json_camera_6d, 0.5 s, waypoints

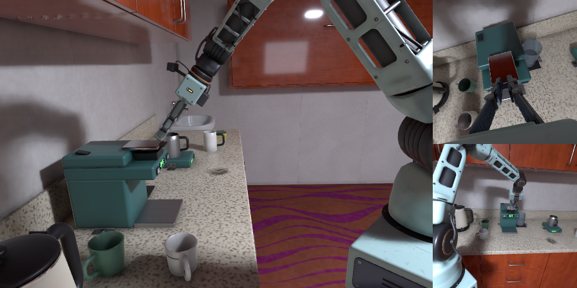R -154 -33 812, -58 78 25, 4 -28 96, 14. Camera 449, -4 -96 -28
{"arm": {"position": [-0.154, -0.033, 0.812], "rotation": [-0.816, -0.564, -0.129, 0.043, -0.282, 0.959], "gripper": 0.014}}

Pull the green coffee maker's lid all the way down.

{"arm": {"position": [-0.086, -0.081, 0.794], "rotation": [-0.816, -0.563, -0.129, 0.043, -0.282, 0.958], "gripper": 0.077}}
